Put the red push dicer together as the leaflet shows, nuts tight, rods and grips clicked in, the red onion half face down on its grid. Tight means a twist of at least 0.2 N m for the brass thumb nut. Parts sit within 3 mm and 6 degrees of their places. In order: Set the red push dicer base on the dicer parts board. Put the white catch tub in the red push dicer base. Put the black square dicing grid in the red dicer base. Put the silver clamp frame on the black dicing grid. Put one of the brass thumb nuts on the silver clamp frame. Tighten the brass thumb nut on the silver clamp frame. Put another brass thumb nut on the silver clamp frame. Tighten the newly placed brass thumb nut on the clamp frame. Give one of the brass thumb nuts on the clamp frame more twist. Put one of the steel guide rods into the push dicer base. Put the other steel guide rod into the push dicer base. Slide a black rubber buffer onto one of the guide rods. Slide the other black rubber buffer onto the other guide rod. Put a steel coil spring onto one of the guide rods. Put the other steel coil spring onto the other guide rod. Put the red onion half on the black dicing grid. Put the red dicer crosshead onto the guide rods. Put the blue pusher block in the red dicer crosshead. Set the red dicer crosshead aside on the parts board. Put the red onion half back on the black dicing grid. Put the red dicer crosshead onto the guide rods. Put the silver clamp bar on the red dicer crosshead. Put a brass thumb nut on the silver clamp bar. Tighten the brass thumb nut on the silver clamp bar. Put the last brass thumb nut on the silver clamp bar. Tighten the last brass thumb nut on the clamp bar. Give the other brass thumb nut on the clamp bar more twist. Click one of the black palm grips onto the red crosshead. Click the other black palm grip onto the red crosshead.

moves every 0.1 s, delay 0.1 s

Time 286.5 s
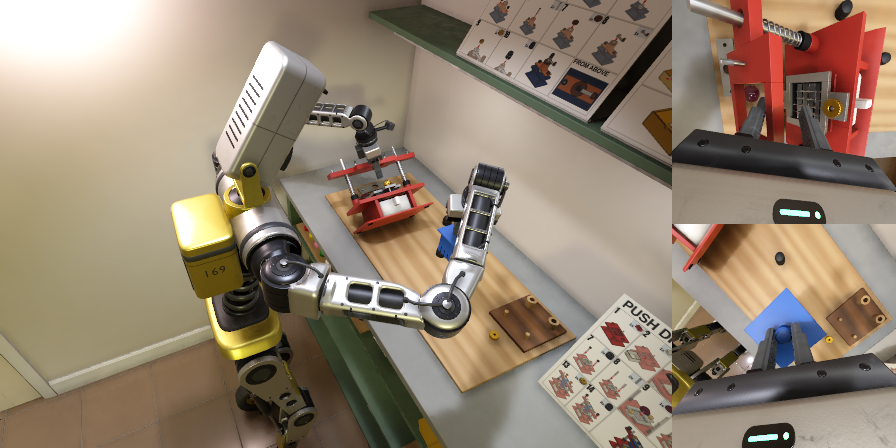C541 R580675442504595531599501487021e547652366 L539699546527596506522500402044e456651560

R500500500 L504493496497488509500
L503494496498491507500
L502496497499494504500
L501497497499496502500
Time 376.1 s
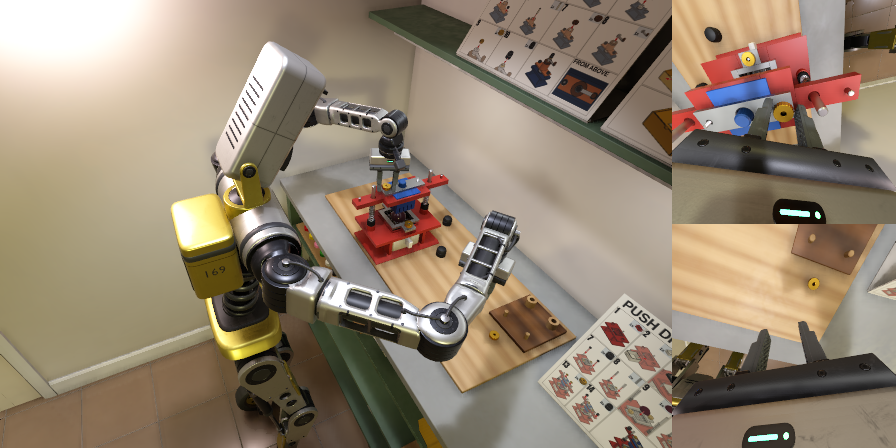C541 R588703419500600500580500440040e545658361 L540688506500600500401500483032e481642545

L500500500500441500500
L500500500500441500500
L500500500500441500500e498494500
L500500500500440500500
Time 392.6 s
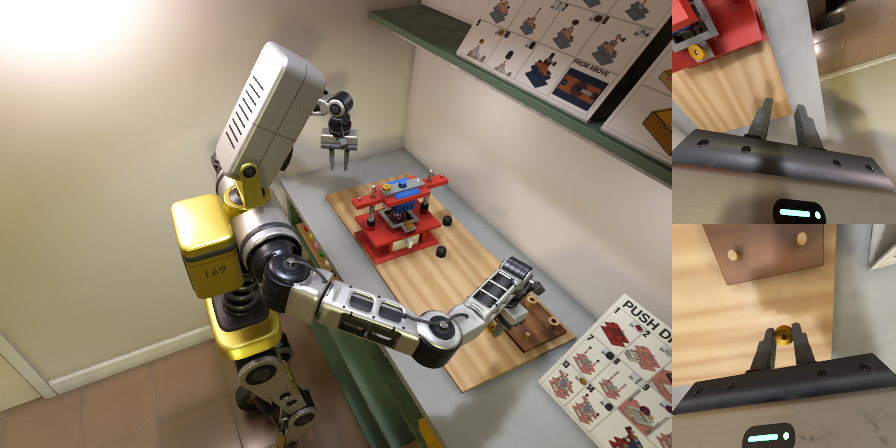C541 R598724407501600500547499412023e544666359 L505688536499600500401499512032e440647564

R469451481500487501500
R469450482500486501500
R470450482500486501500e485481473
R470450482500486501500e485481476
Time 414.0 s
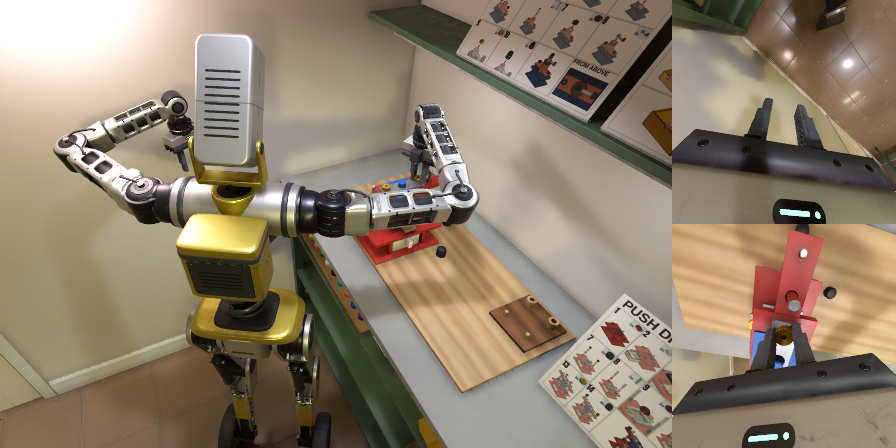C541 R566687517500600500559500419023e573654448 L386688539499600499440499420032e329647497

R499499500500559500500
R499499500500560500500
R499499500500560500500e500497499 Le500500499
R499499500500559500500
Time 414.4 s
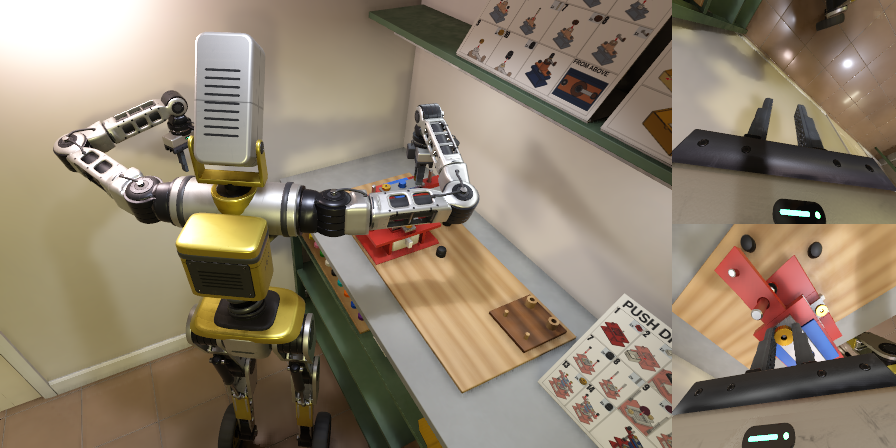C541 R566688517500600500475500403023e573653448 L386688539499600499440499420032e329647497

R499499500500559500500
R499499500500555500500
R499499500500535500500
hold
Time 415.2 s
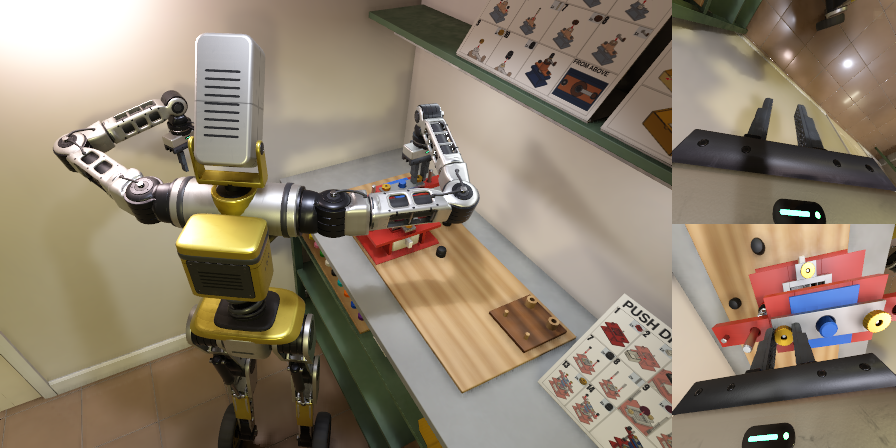C541 R566688516500600500410500456028e573654448 L386688539499600500440499420032e329647497

R500500500500477500500
R500501500500461500500
R500500500500448500500
R500500500500442500500
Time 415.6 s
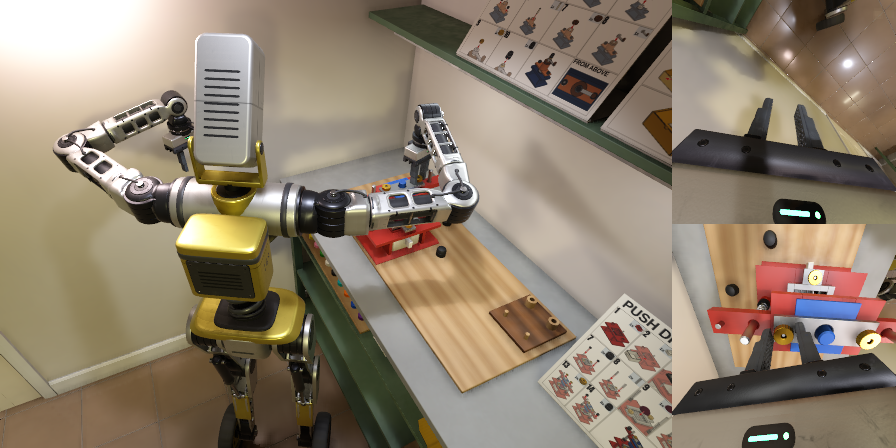C541 R565687517500600500438500422032e573654448 L386688539499600499440499420032e329647497

R500500500500441500500
R500500500500441500500
R500500500500441500500e500497499 Le501500500
R500500500499441500500
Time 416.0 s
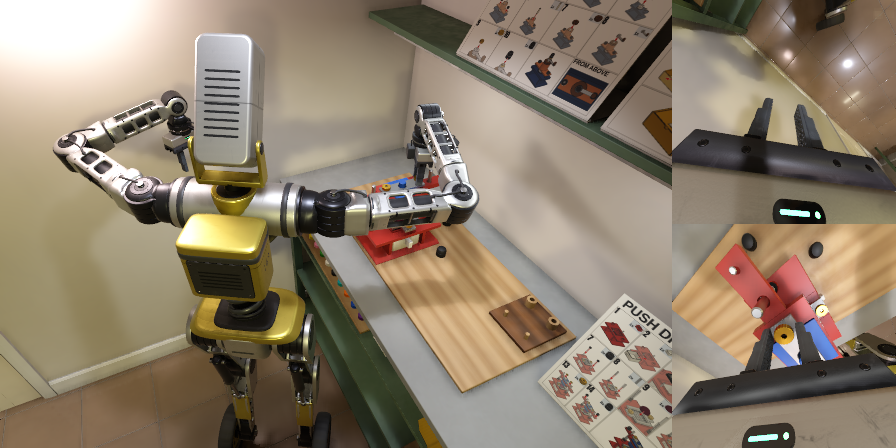C541 R565687517500600500520500402032e573654448 L386688539499600499440499420032e329647497

R501499500500441500500
R500500500500440500500
R500501499500440500500
R500500500500441500500
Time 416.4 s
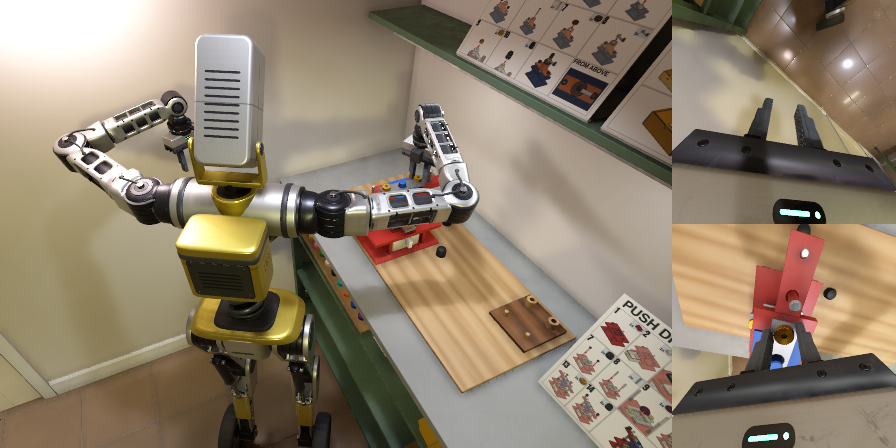C541 R566687516500600500589500454032e573654448 L386688539500600499440499420032e329647497

R500500500500441500500
R500500500499441500500
R500500500500441500500
R500500500500441500500e500498500
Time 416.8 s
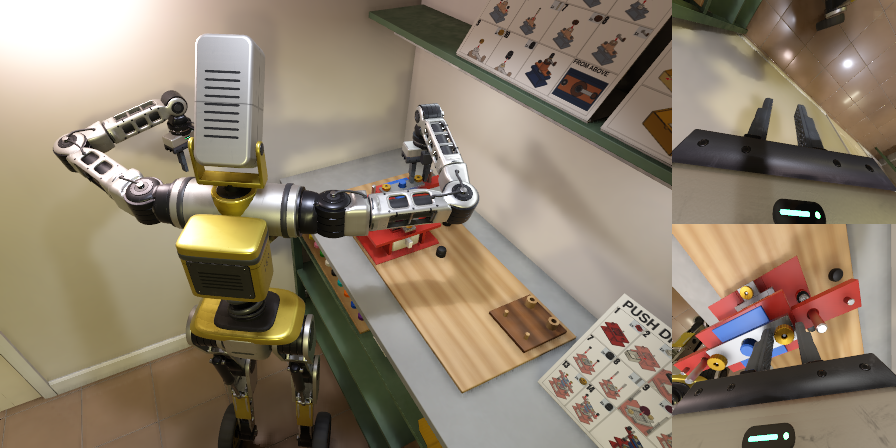C541 R566687516500600500592500539032e573654448 L386688539500600499440499420032e329647497

R500500500500441499500
R500500500500441500500
R500500500500441500500
R500500500500440500500
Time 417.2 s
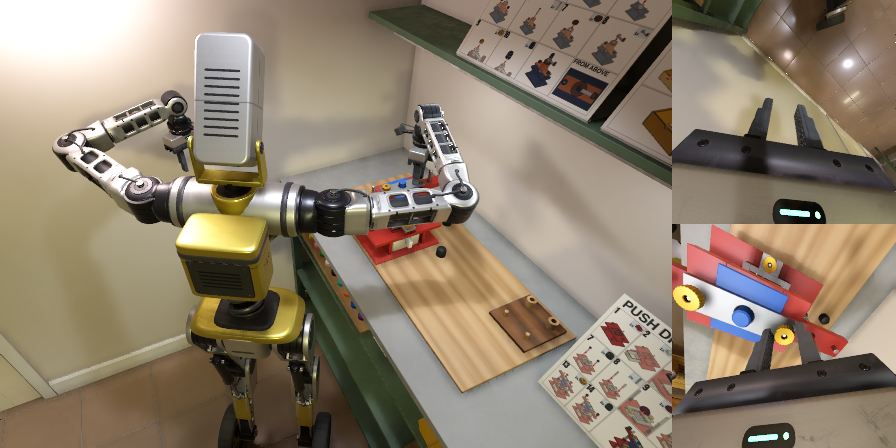C541 R566687516500600500528500596032e573654448 L385688539499600500440499420032e329647497

R500500500500440500500
R500500500500441500500
R500500500500441500500e500497499 Le501500500
R500500500500441500500
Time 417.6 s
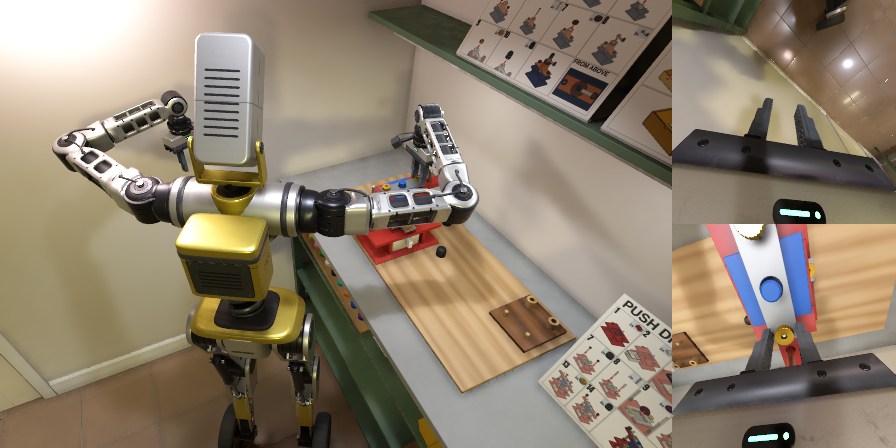C541 R566687516500600500444500583032e573654448 L385688539499600499440499420032e329647497

R500499500500445500500
R500500500500465500500
hold
hold
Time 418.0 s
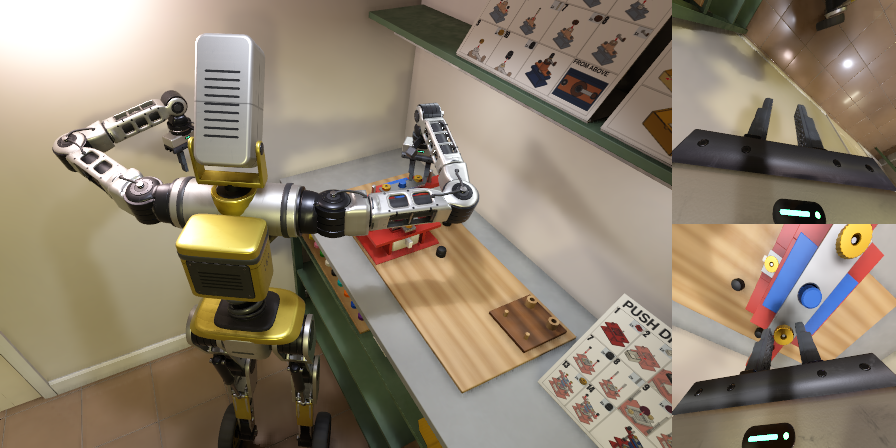C541 R566687517500600500405500532032e573654448 L386688539500600500440499420032e329647497

R500500500500500500500
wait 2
R500500500500511500468
R500500500500525500500
R500500500500540500500
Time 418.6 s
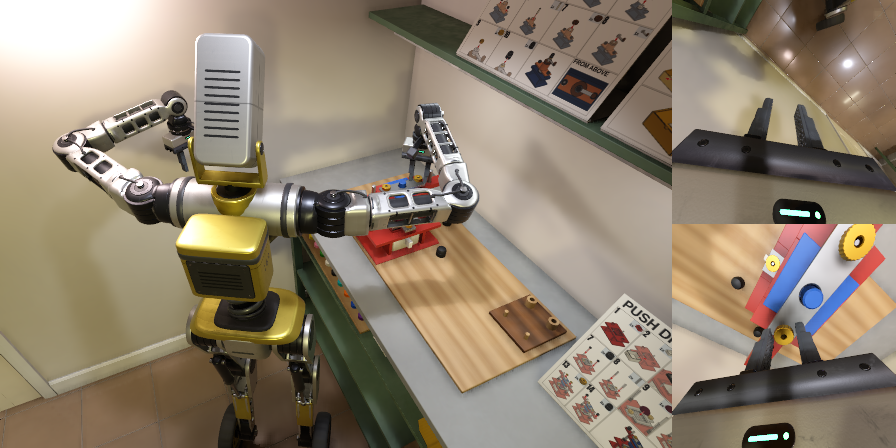C541 R566687516500600500410500543024e573654448 L386688539500600499440499420032e329647497

R500500500500552500500
R500500500500558500500
R500500500500559500500
R500500500500559500500
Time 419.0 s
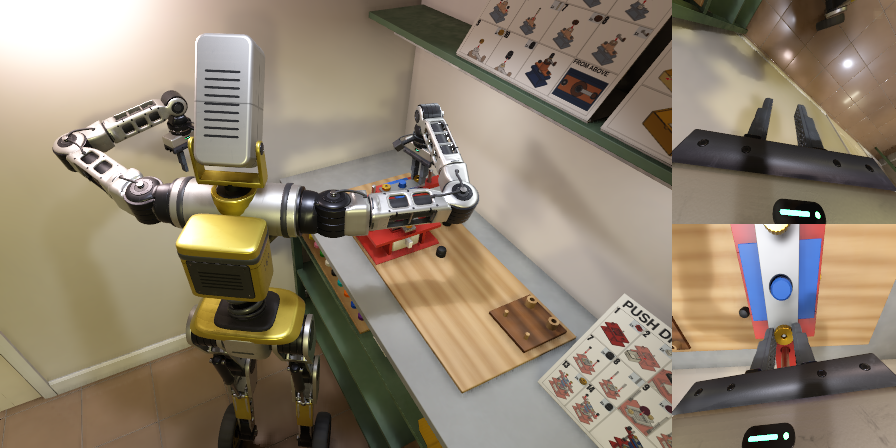C541 R566687516500600500465500594023e573654448 L386688539500600499440499420032e329647497

R500500500500560500500e500498500
R500500500500560500500 Le501501501
R500500500500559500500e500498500
R500500500500559500500
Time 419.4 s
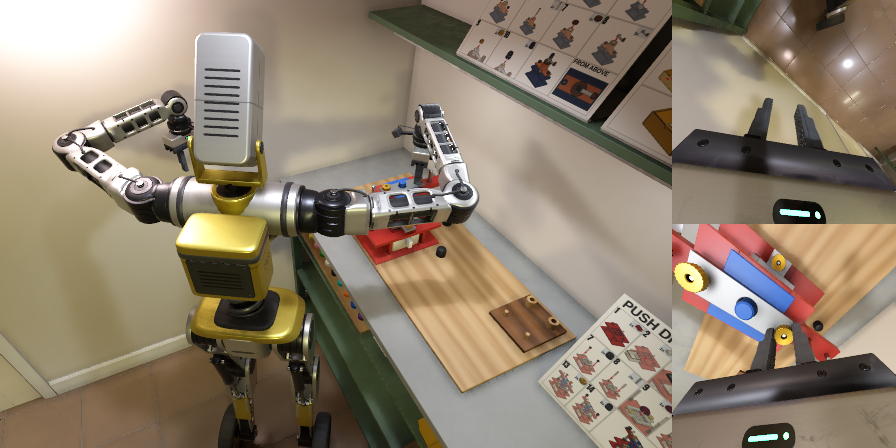C541 R566687517500600500550500586023e573654448 L385688539499600499440499420032e329647497

R500500500500559500500
R500500500500559500500
R500500500500559500500
R500500499500559500500
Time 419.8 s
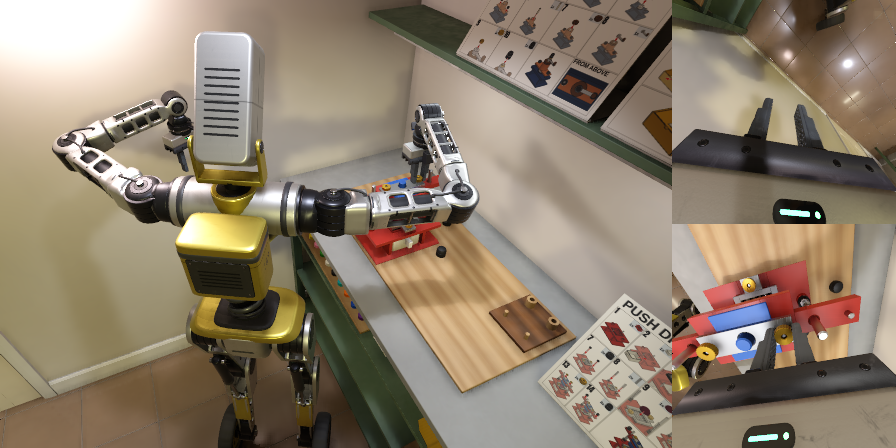C541 R566687517500600500599500516023e573654448 L385688539499600499440499420032e329647497

R500500499500560500500
R500500500500560500500
R499500500500559500500e500497500 Le500500499
R499500500500559500500
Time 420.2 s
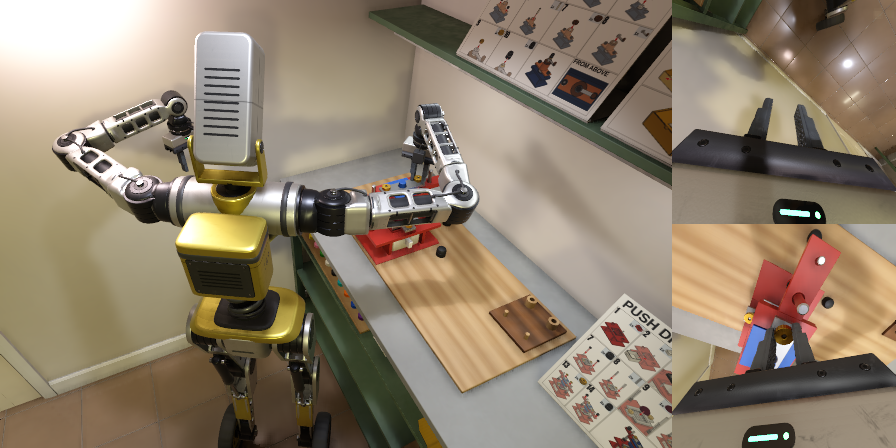C541 R566687516500600500575500434023e573654448 L386688539499600500440499420032e329647497

R500500500500559500500
R500500500500560500500
R500500500500561500500
R500500500500561500500
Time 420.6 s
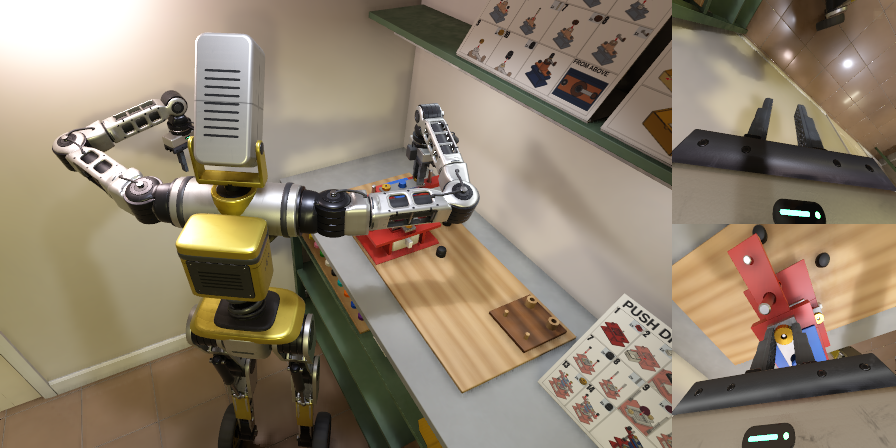C541 R566687516500600500498500400023e573654448 L385688539500600500440499420032e329647497

R500500501500561500500
R500500500500561500500
R500500500500556500500
R500500500500536499500e500497498 Le500501500
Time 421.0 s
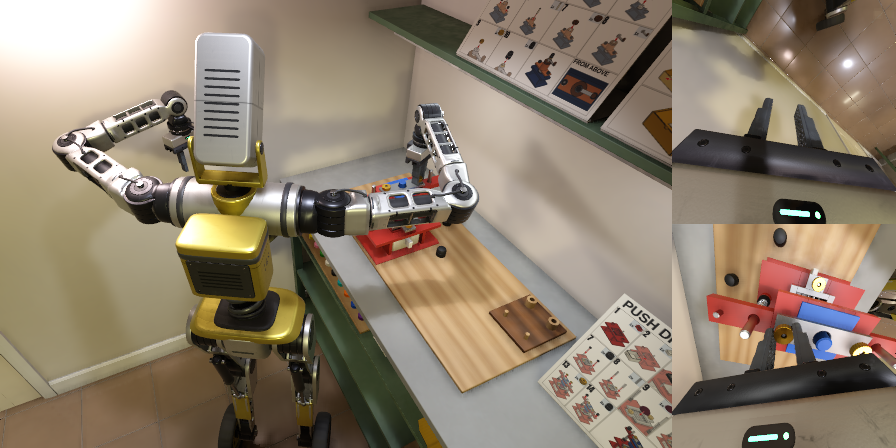C541 R565687516500600500422500438025e573654448 L385688539500600500440499420032e329647497

hold
R500500500500503500500
hold
R500500500500501500514
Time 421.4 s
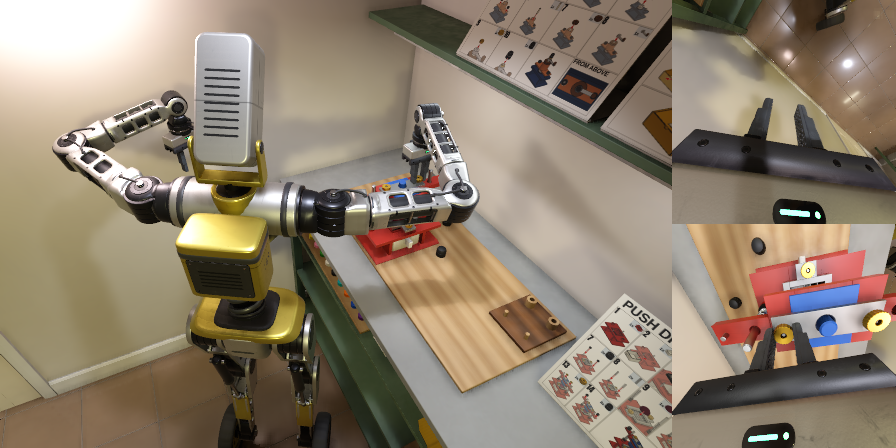C541 R566687517500600500410500456025e573653448 L385688539499600499440499420032e329647497

R500500500500501500508
hold
hold
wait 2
R500487500500500500504
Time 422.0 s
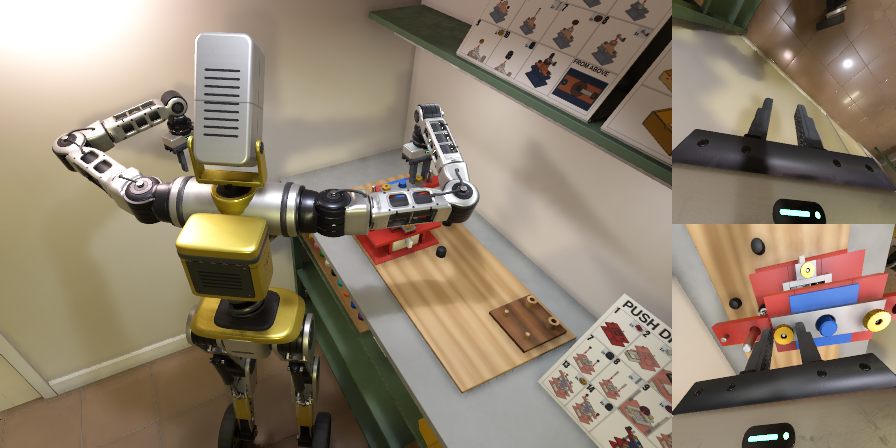C541 R566687516500600500410500457033e573653448 L385688539500600499440499420032e329647497

R499476499
R494476498
R490483496500497500500
R490492496500486500500
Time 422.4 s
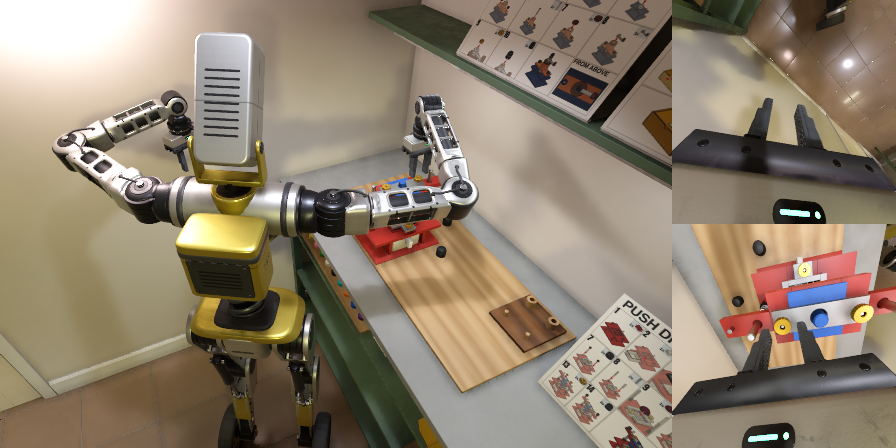C541 R564679516500600500410500456037e573652450 L385688539500600500440499420032e329647497

R492498496500475500500
R493501497500468500500
R493501497500465500500
R494501497500464500500
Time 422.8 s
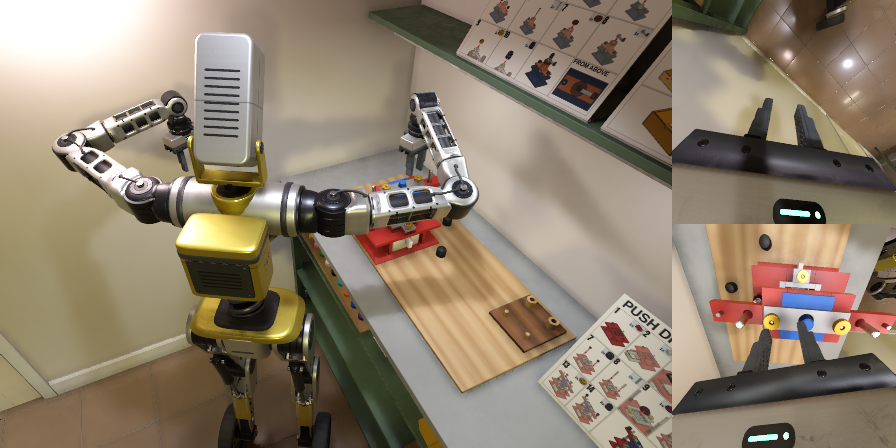C541 R560678514501600500433501425037e573652449 L386688539499600499440499420032e329647497

R494501498500464500500
R495501498500464501500
R495500498500464500500
R495500498500464500500
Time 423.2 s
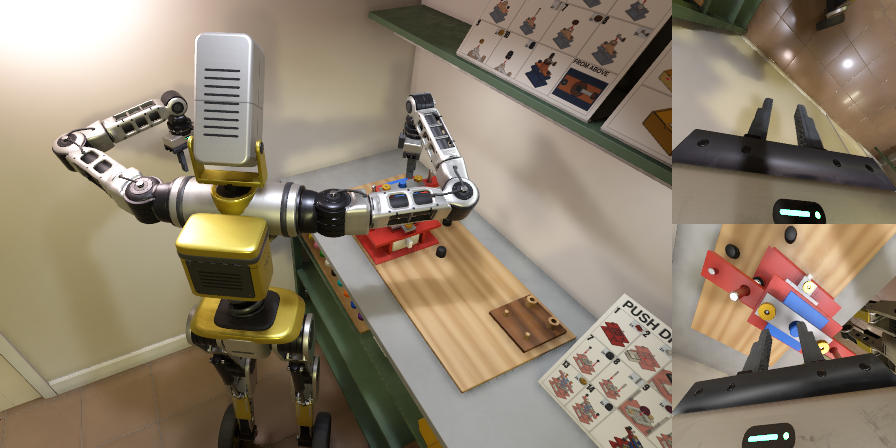C541 R558678513500600501481501402037e573652449 L385688539500600499440499420032e329647497

R495501498500464500500
R495501498500464500500
R496501498500464500500
R496500498500464500500e500497498 Le501500500
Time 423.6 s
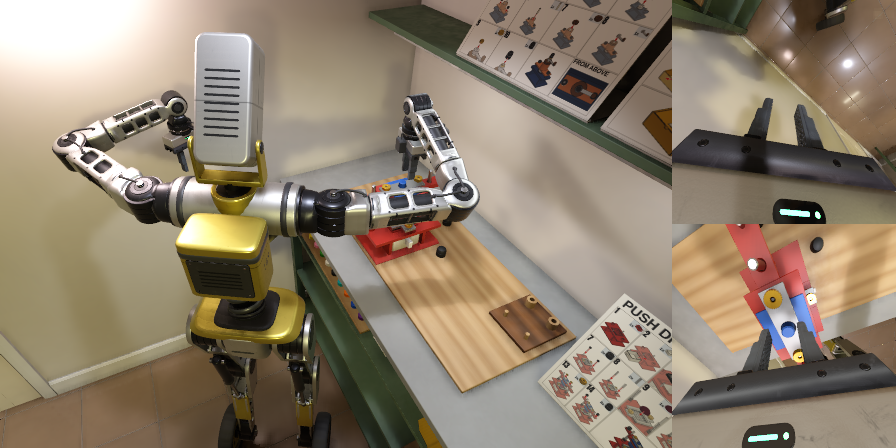C541 R556679512500600501535501406037e573653448 L386688539499600499440499420032e329647497

R495500498500464500500
R495500498500464500500
R496501498499464500500
R496501498500464500500
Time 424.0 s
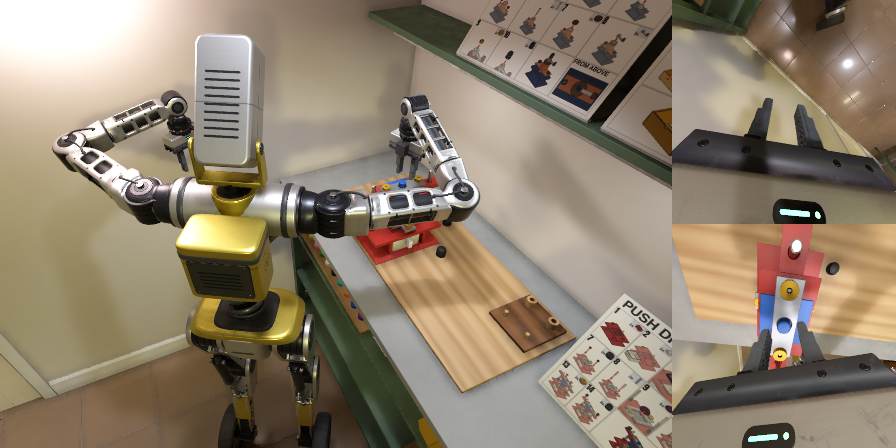C541 R554679512500600501578501438037e573652448 L385688539500600500440499420032e329647497

R495501498500464500500
R496500498500464500500
R496500499500464500500
R496501498500464500500
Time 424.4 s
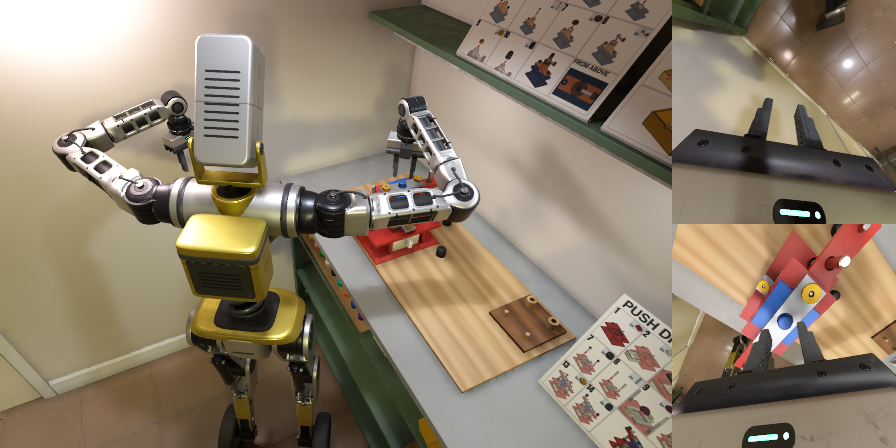C541 R552679511499600501599501487037e573653448 L385688539500600500440499420032e329647497

R496501498500464499500
R496500498500464499500
R496500498500464500500
R495501498500464500500
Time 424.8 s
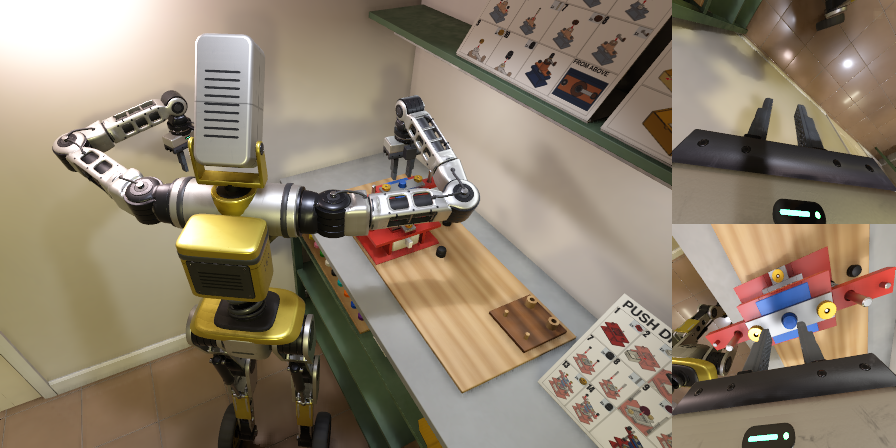C541 R550679510500600500592500540037e573653448 L385688539500600499440499420032e329647497

R495501498500464500500
R496500498500464500500e499498499
R496500498500464500500e500497498
R496501498500464500500
